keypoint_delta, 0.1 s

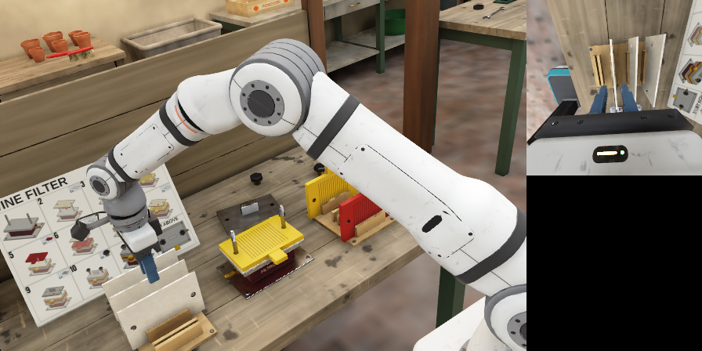R -306 596 679, 1 100 0, -56 1 83, 25. Base. Camera 771, -7 52 85, 99 14 0

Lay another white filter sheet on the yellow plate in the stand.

R502525500499501501499500501 B500500500
